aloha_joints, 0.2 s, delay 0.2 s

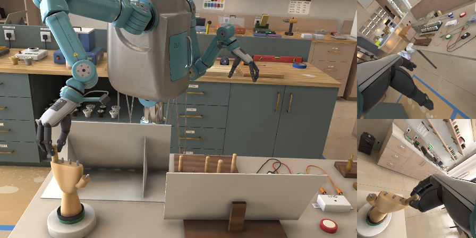R joints 59 127 -107 113 36 -56 125, 53 -715 246, -4 -13 -99, -23 -96 13, 6, tips 16 36 124, 25 60 125, 7 56 125. L joints 10 6 -15 141 -3 -112 15, 370 176 278, 0 0 -100, -100 0 0, 96, tips 15 12 123, 21 -106 124, 4 -106 125. Torso joints 449. Base. Camera 645 -1321 686, -33 86 -39, 92 38 5
[0.183, 0.104, -0.270, 2.464, -0.044, -1.952, 0.269, 1.00, 0.015, 0.012, 0.123, 0.021, -0.106, 0.124, 0.004, -0.106, 0.125, 1.034, 2.211, -1.861, 1.972, 0.624, -0.976, 2.174, 0.07, 0.016, 0.036, 0.124, 0.025, 0.060, 0.125, 0.007, 0.056, 0.125, 0.449, 0.000, 0.000, 0.000]

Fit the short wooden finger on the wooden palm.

[0.183, 0.104, -0.269, 2.465, -0.044, -1.952, 0.269, 1.00, 0.015, 0.012, 0.123, 0.021, -0.106, 0.124, 0.004, -0.106, 0.125, 1.025, 2.230, -1.842, 1.985, 0.634, -0.971, 2.154, 0.13, 0.016, 0.034, 0.124, 0.025, 0.063, 0.126, 0.007, 0.059, 0.125, 0.449, 0.000, 0.000, 0.000]
